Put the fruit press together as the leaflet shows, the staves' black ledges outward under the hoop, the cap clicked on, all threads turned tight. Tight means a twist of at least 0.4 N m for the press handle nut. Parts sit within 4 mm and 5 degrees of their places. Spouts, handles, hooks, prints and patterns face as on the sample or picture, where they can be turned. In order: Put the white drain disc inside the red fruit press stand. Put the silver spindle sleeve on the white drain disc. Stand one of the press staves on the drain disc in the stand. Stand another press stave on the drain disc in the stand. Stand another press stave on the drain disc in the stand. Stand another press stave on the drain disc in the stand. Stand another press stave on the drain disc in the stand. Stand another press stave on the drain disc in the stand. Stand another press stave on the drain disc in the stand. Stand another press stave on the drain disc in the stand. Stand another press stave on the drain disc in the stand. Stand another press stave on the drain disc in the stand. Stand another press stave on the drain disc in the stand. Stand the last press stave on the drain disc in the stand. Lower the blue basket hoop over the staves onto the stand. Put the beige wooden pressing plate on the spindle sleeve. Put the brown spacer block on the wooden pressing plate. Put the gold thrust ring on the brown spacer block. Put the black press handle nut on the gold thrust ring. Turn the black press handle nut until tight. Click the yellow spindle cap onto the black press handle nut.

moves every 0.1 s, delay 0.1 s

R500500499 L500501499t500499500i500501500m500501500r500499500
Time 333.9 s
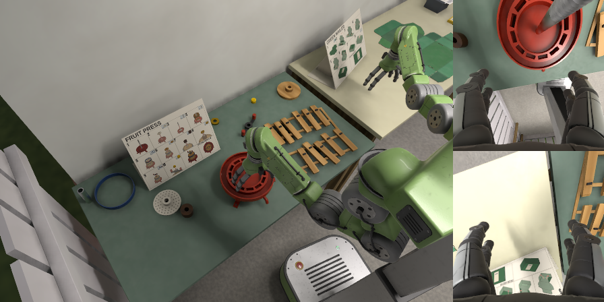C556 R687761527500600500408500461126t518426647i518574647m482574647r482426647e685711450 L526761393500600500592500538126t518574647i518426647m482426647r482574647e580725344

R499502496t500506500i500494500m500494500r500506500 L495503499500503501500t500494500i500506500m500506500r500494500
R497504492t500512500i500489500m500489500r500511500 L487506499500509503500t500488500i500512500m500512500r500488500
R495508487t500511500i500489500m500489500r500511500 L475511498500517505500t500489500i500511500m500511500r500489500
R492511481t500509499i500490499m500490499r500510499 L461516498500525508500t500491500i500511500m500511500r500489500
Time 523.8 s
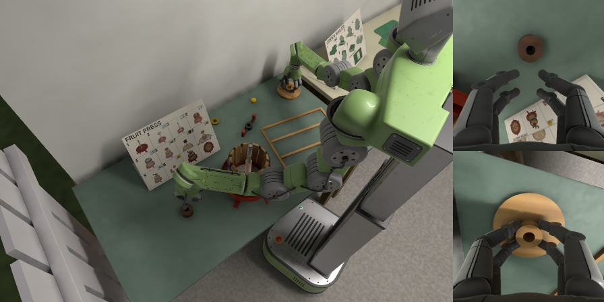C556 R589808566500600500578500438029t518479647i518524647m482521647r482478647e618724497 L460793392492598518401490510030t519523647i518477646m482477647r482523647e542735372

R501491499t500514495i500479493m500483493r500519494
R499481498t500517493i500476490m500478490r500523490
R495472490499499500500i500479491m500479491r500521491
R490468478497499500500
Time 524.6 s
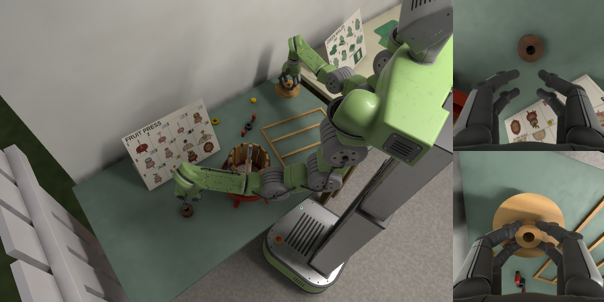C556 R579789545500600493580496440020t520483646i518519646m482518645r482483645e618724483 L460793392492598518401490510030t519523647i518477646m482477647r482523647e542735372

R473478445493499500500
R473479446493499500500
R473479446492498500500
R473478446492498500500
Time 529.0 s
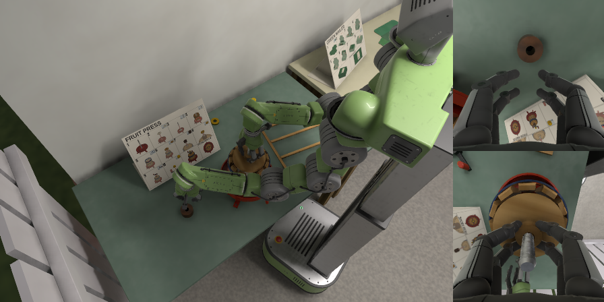C556 R523758418500600501559500420020t519483646i518519646m482518645r482483646e597713436 L460793392492598519401490510030t519523647i518477646m482477647r482523647e542736373

R502508501i502480492m502481492r502518493
Ri502480492m502481492r502518493
Ri502480492m502481492r502518493
Ri502480492m502481492r502518493
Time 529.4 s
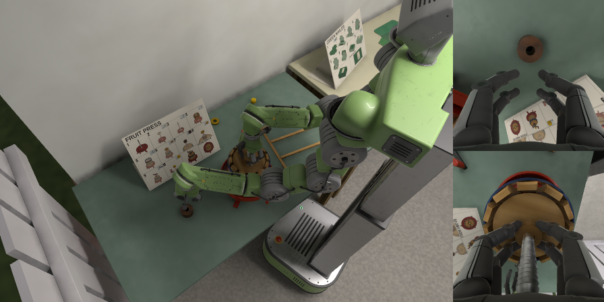C556 R523761418500600501559501419020t519483646i518519646m482518645r482483646e597714436 L460793392492598519401490510030t519523647i518477646m482477647r482523647e542736373

Rt499511496i502485495m502485495r502514495 Lt500502500i500497500m500498500r500502500
R501501500t500504499i501495499m501495499r501505499 Lt500508500i500492500m500492500r500508500
Rt500499500i500501500m500501500r500499500 L501501499499500500500t500510500i500490500m500490500r500510500
Rt500499500i500501500 L500501498
Rt500498500i500501500m500502500r500499500 L500501498499500500500
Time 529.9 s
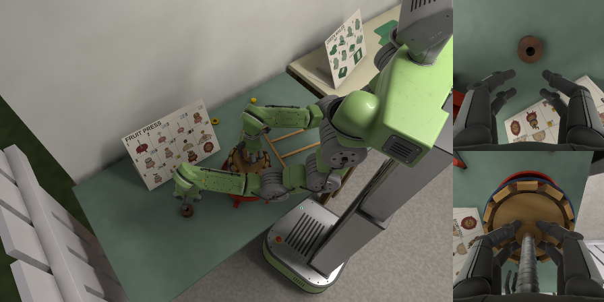C556 R523761418500600501559501419024t520481646i518521646m482520646r482481646e597714436 L460793391493598518401491510048t519532647i518468646m482468647r482532647e542735373

Rt500498500i500501500m500502500r500499500 L500501498498501499500
Rt499494500i500505500m500506500r500494500 L500502497498501499500
Rt499493500i500507500m500507500r500492500 L500502496498500499500
R502500500m500505500 L500502496497500499500
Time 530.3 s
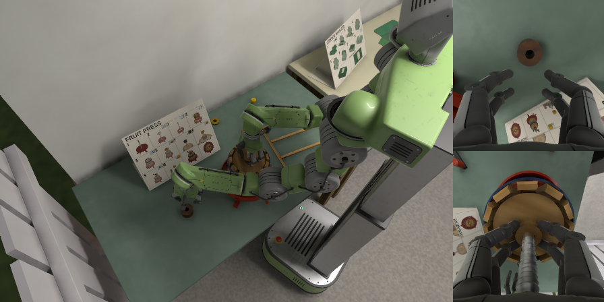C556 R523761418500600501559501419034t519475647i518525646m482525646r482476646e597714436 L459794390494599515401492511050t519533647i518467646m482467647r482533647e540735373

R502492500i500502500r500497500 L499502495497501499500
R501481500 L499503495497501499500
R501469500m500500501 L499503494497501499500
R502461500 L499503494496501499500
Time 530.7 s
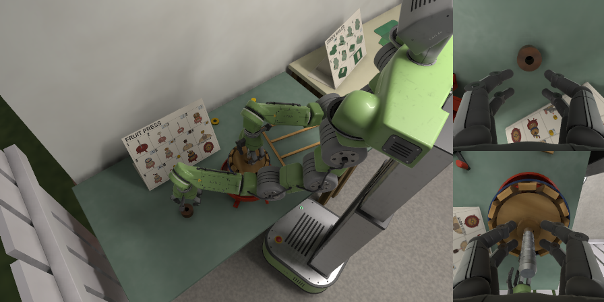C556 R523751418499600500559501419039t519473647i518528646m482527646r482473646e597710436 L458795387496599510401495513050t519533647i518467646m482467647r482533647e538734373

R502456500 L499503494496501499500
R500458503502501501500 L499504495496501499500
R493466516507507507500 L499504495497500499500
R490479532511515512500 L499504495497500499500
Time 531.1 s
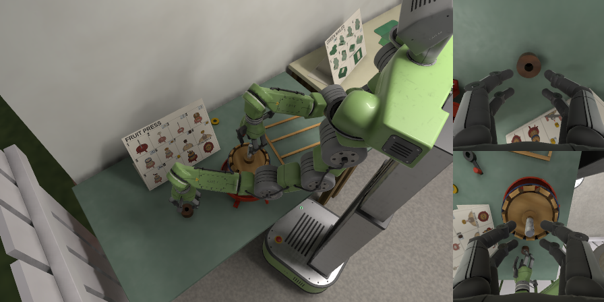C556 R521736421495600505556507417039t519473647i518528646m482527647r482473646e596700435 L458797385498600505401498514050t519533647i518467646m482467647r482533647e536733373

R500497546510523515500 L500504496497501499500
R514513553506528516500 L500504497
R525521554502528514500 L501504497498500500500
R532522552500526512500 L501504497498500500500
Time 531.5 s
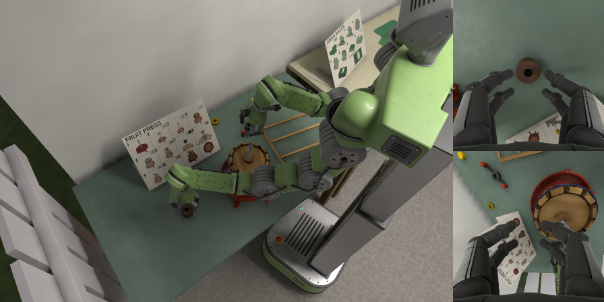C556 R525738443478596520518524404039t519473647i518528646m482527647r482473646e608712441 L457798383499600502401499515050t519533647i518467646m482467647r482533647e535733374

R535522550498524509500 L500504498
R537522549496522507500 L500505498499500500500
R539521548495520506500 L500505499
R540520547494519505500 L500505500
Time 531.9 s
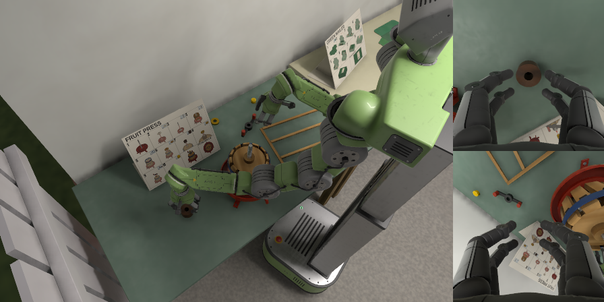C556 R543747467473594522479517404039t519473647i518528646m482527647r482473646e626724447 L457800382500600500401500515050t519533647i518467646m482467647r482533647e534733374

R540519545493518504500 L501504500
R539518542494516503500 L501503500
R534516535495514503500 L501502500
R528513529496511502500 L501502500
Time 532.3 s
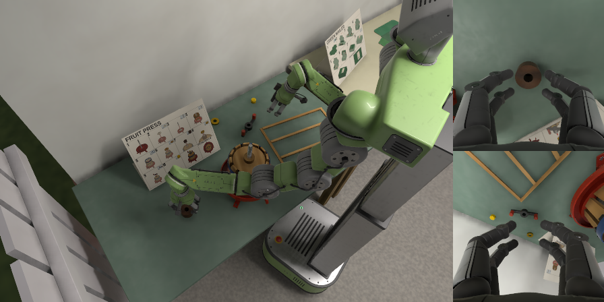C556 R557753482472594520459507409039t519473647i518528646m482527647r482473646e639730446 L457801382500600500401500515050t519533647i518467646m482467647r482533647e533733374

R520510521497508501500 L501503500
R513507513498505500500
R507504506499503500500
hold
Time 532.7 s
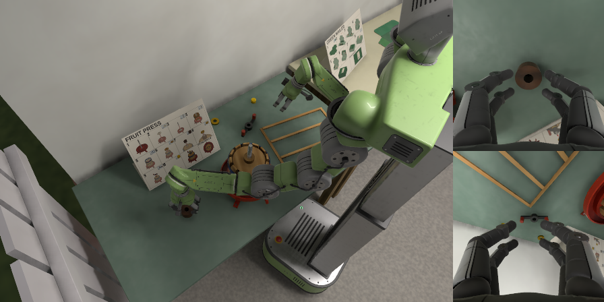C556 R562755488473595518451503413039t519473647i518528646m482527647r482473646e641731445 L457802382500600500401500515050t519533647i518467646m482467647r482533647e534733374

hold
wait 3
R502502500
hold
hold
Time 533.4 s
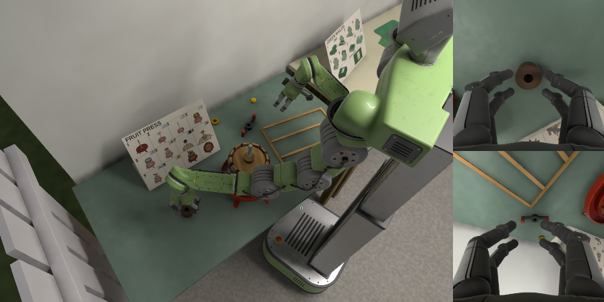C556 R563756488473595519451503413039t519473647i518528646m482527647r482473646e642731445 L457802382500600500401500515050t519533647i518467646m482467647r482533647e534733374

hold
L501506500
L501512500
L500515500
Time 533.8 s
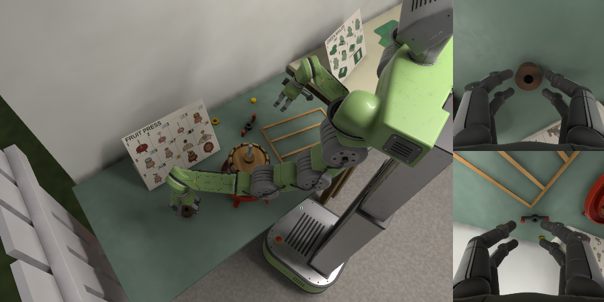C556 R563756488473595519451503413039t519473647i518528646m482527647r482473646e642731445 L457805382500600500401500515050t519533647i518467646m482467647r482533647e533734374

L500515500
L501514500
L501510500
L501506500
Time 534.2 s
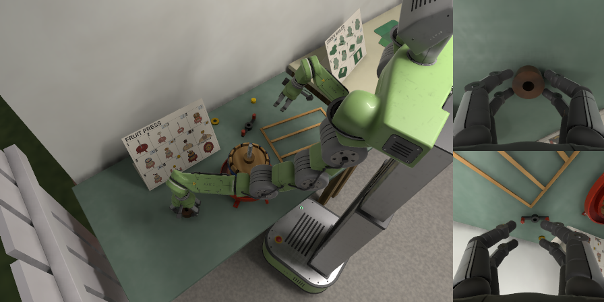C556 R563756488473595519451503413039t519473647i518528646m482527647r482473646e642731445 L457810382500600500401500515050t519533647i518467646m482467647r482533647e532734374

hold
hold
hold
Lt500494500i500505500m500505500r500495500
L501501500
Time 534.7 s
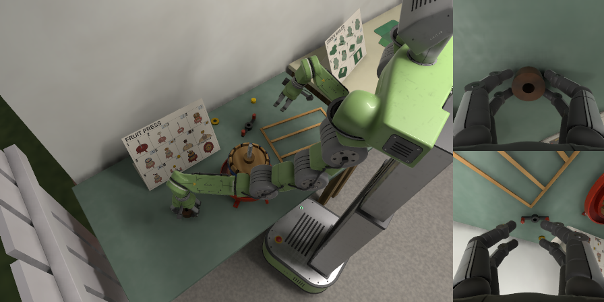C556 R563756488473595519451503413039t519473647i518528646m482527647r482473646e642731445 L457811382500600500401500515048t519532647i518468646m482468647r482532647e532734374

Lt500494500i500505500m500506500r500495500
Lt500494500i500505500m500506500r500495500
Lt500494500i500505500m500506500r500495500
Lt500499499i500505500m500500499r500495499
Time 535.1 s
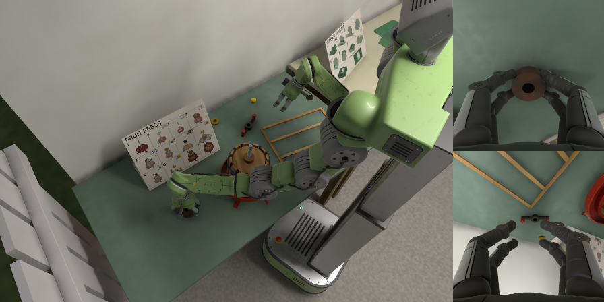C556 R563756488473595519451503413039t519473647i518528646m482527647r482473646e642731445 L457811382500600500401500515036t519525647i518473647m482472647r482527647e533734374

Lt499496498i500504499m500506498r500495498
L500500500t499490497i500512497m500515496r500488497
L500492500t500485495i500519493m500522493r500481494
L501482501t500485495i500520493m500522493r500480494
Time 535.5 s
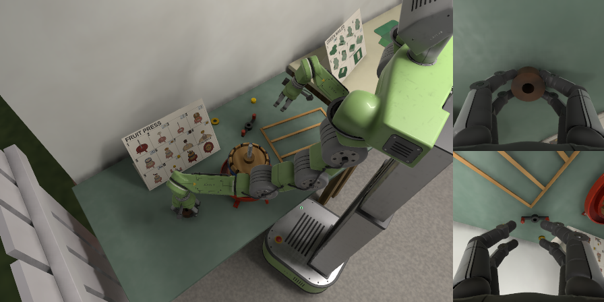C556 R563756488473595519451503413039t519473647i518528646m482527647r482473646e642731445 L457808382500600500401500515032t519524646i518475646m482474646r482525646e533734374

L504473507
L507466516
L513465530
L519467543
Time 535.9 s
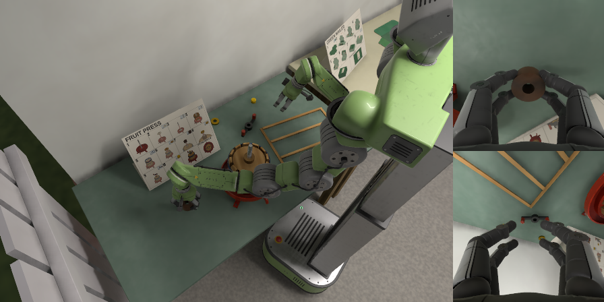C556 R563756488473595519451503413039t519473647i518528646m482527647r482473646e642731445 L460796389499600500401499515032t519523646i518476646m482475646r482525646e537733376

L521468549
L521468549
L521468549
L521468549
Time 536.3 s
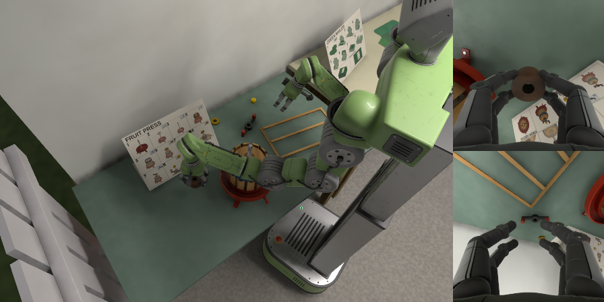C556 R563756488473595519451503413039t519473647i518528646m482527647r482473646e642731445 L469782410499600500401499515032t519523646i518476646m482475646r482525646e541730383

L521468549
L520468549
L521468549
L521468549
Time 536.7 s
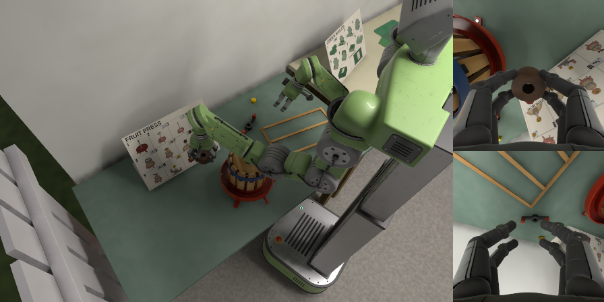C556 R563756488473595519451503413039t519473647i518528646m482527647r482473646e642731445 L479766434499600500401499515032t519523646i518476646m482475646r482525646e543723391

L521468549
L520468549500499499500
L520468548
L521468548
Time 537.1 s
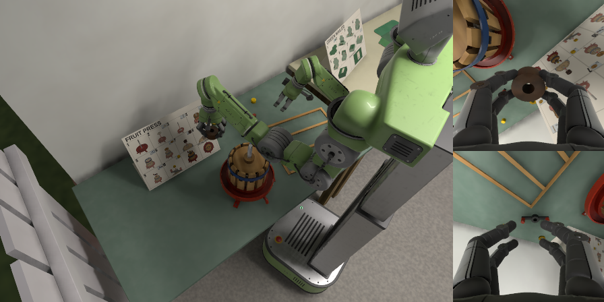C556 R563756488473595519451503413039t519473647i518528646m482527647r482473646e642731445 L487753452500600499401500514032t519523646i518476646m482475646r482525646e542711402

L521469548
L520469547
L520469546
L519471543
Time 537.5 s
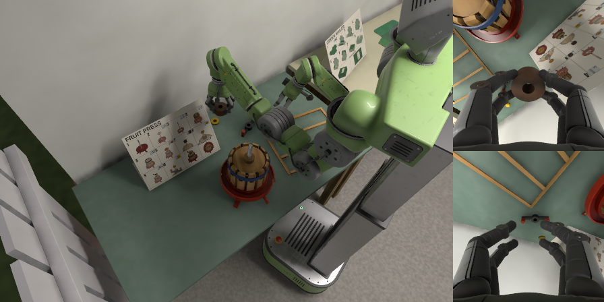C556 R563756488473595519451503413039t519473647i518528646m482527647r482473646e642731445 L496739473500600499401500514032t519523646i518476646m482475646r482525646e542698415

L516475537
L513480529
L509486520
L506491512
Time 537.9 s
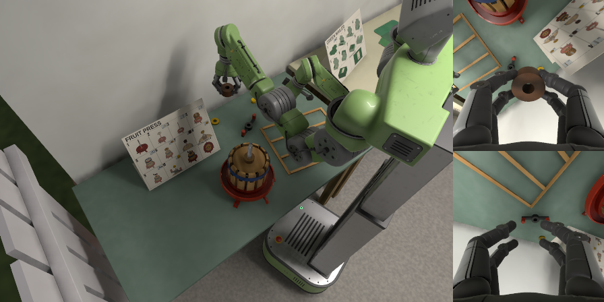C556 R563756488473595519451503413039t519473647i518528646m482527647r482473646e642731445 L502730487500600499401500514032t519523646i518476646m482475646r482525646e542688424

L503496505
hold
L501500499501500500500
hold
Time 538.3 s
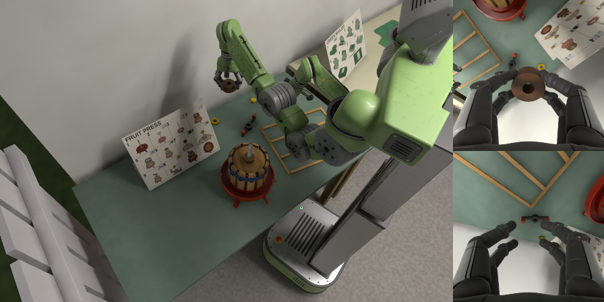C556 R563756488473595519451503413039t519473647i518528646m482527647r482473646e642731445 L503729488500600500401500514032t519523646i518476646m482475646r482525646e542687425

B500500501
B495500507
B486499520
B475498535
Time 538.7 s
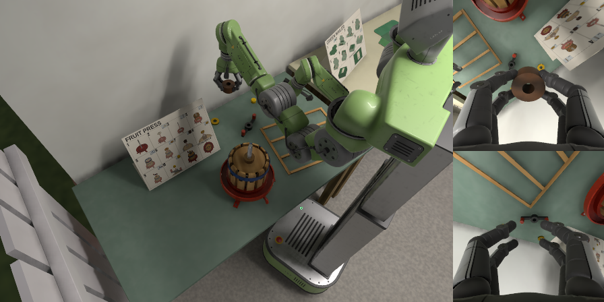C556 R562756486473595517453503412039t519473647i518528646m482527647r482473646e643731444 L501730485500600500401500511032t519523646i518476646m482475646r482525646e544687421

B466498548
B459497558
B453496566
L501501498 B450496571
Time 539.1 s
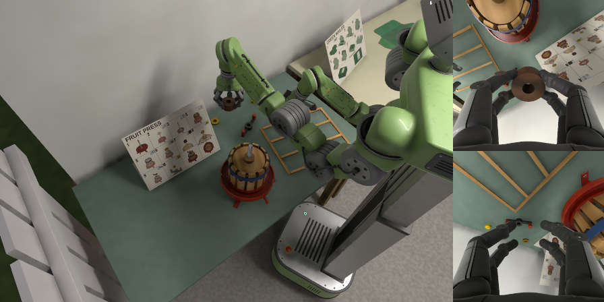C556 R563755464470594513469503405039t519473647i518528646m482527647r482473646e649731437 L504729452500600500400500494032t519523646i518476646m482475646r482525646e555687398

B449496573
B450495572
B452495568
B457496561
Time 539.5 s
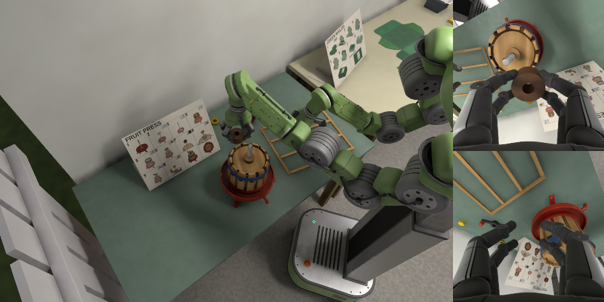C556 R568756438468595506490503401039t519473647i518528646m482527647r482473646e657731430 L513729413500600500404500473032t519523646i518476646m482475646r482525646e575688372

B464497552
B472498540
B481499527
B492500512
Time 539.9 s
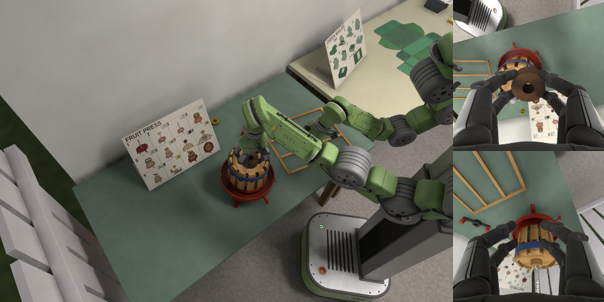C556 R575755423467594502503503400039t519473647i518528646m482527647r482473646e663731427 L523729392500600500408500461032t519523646i518476646m482475646r482525646e588688359

hold
hold
hold
hold
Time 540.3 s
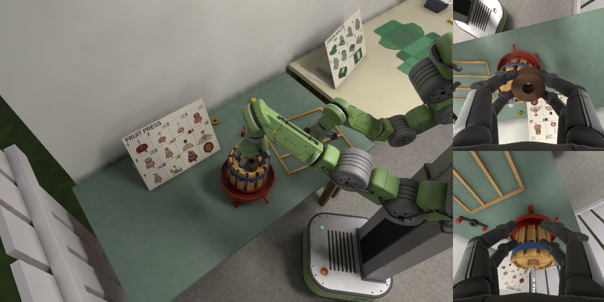C556 R573756423468595502503503400039t519473647i518528646m482527647r482473646e663731427 L521730392500600500408500460032t519523646i518476646m482475646r482525646e589688358

hold
hold
hold
hold
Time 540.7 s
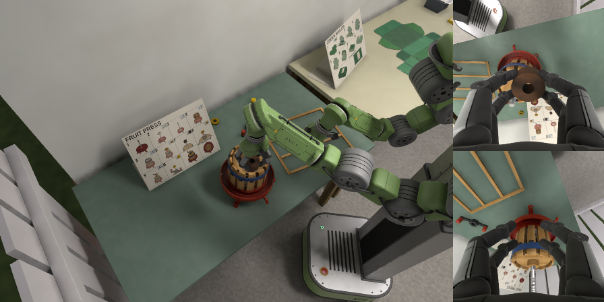C556 R574756423467594502503503400039t519473647i518528646m482527647r482473646e664731427 L523729392500600500408500460032t519523646i518476646m482475646r482525646e589688358

hold
L500501509
L502501520500501500500
L503501535
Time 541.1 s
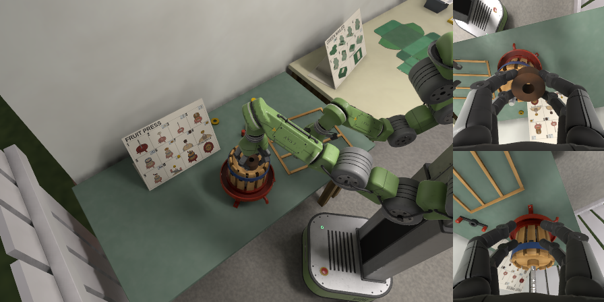C556 R574756423467595502503503400039t519473647i518528646m482527647r482473646e664731427 L522729396500600500408500461032t519523646i518476646m482475646r482525646e588687361

L503500545500502500500
L502501546t499487496i501519493m501520493r501480493
L501503540500501501500
L501506526501501501500
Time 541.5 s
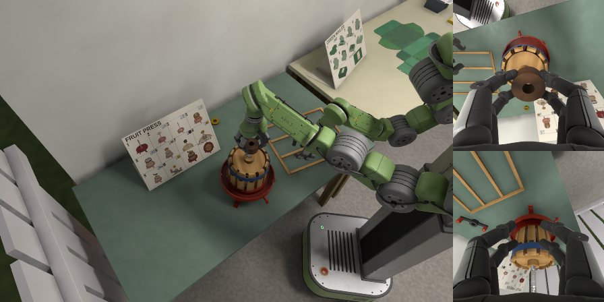C556 R574756423467595502503503400039t519473647i518528646m482527647r482473646e664731427 L523730415501600499407500463032t519523646i518476646m482475646r482525646e585681372

L501508513501501501500
L501506503
hold
hold
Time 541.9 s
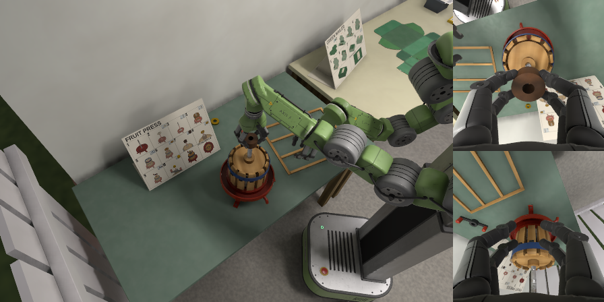C556 R574756423467595502503503400039t519473647i518528646m482527647r482473646e664731427 L523732419500600500407500464032t519523646i518476646m482475646r482525646e585681374

hold
hold
hold
L501500498
hold
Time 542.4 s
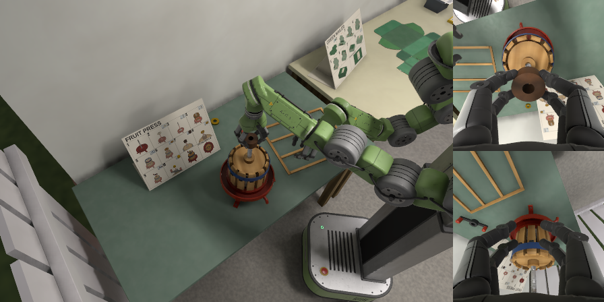C556 R574756423467595502503503400039t519473647i518528646m482527647r482473646e664731427 L523732419500600500407500464032t519523646i518476646m482475646r482525646e585681374

hold
L502500498
hold
hold
L502504499
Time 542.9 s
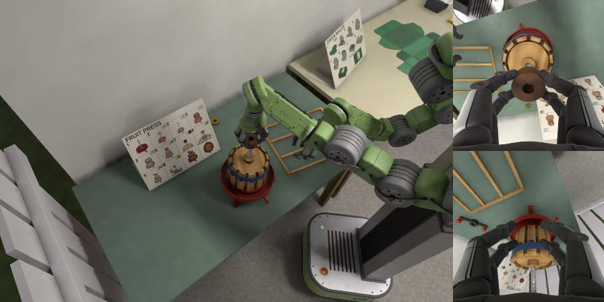C556 R574756423467595502503503400039t519473647i518528646m482527647r482473646e664731427 L523732418500600500407500464032t519523646i518476646m482475646r482525646e585681374

L502507498501500500500i501519493m501520493r501480493
L502509498i501519493m501520493r501480493
L501510498i501519494m501520494r501480493
L501513499
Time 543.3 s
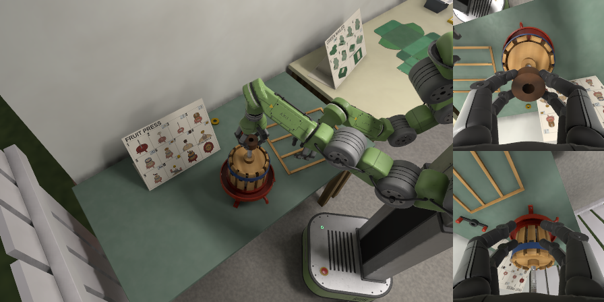C556 R574756423467595502503503400039t519473647i518528646m482527647r482473646e664731427 L523736418500600500407500464032t519523646i518476646m482475646r482525646e586684373

L501517499
L501523499i501519493m501520493r501480493
L501528499i501519493m501520493r501480493
L501529499i501519493m501520493r501480493
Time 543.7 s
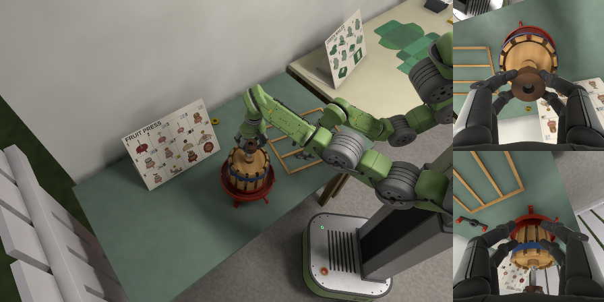C556 R574756423467595502503503400039t519473647i518528646m482527647r482473646e664731427 L523744418500600500407500464032t519523646i518476646m482475646r482525646e586689373

L501527499i501519493m501520494r501480493
L501521499i501519493m501520494r501480493
L501515499i501519494m501520494r501480493
L502508499i501519494m501520494r501480493
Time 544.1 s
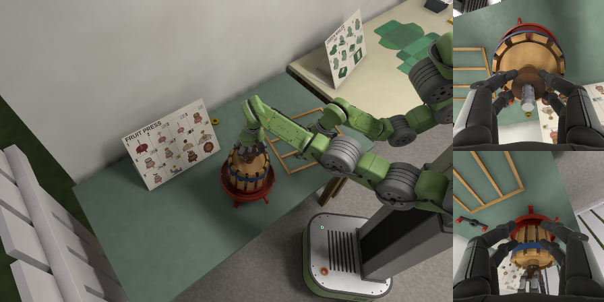C556 R574756423467595502503503400039t519473647i518528646m482527647r482473646e664731427 L523754418500600500407500464032t519523646i518476646m482475646r482525646e586694373

Li501519494m501520494r501480493
Li501519493m501520494r501480493
Li501519493m501520493r501480493
Rt500497500i500502500m500503500r500497500 Lt499490497i501515495m501515495r501485495
R500501500t500493500i500507500m500507500r500493500 L501501499t500497499i500505499m500505499r500495499
